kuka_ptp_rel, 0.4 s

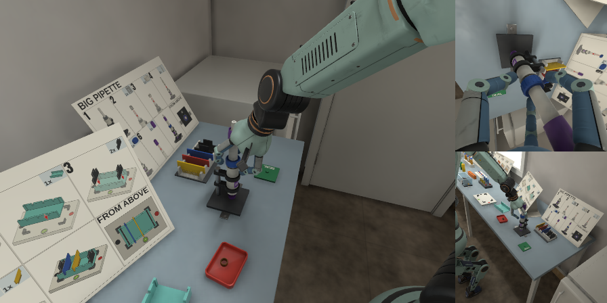R joints 38 0 125 29 22 -31, 369 -266 153, 40 -21 -89, 78 -43 45, 54, tips 0 -35 147, 31 17 146, -31 18 146. Torso joints 160. Camera 246 235 574, 22 -77 -61, -96 -28 1

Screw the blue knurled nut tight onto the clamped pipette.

PTP_REL {A1 8.55, A2 4.66, A3 -4.89, A4 18.20, A5 16.60, A6 -49.39}
GRIP(54.6)
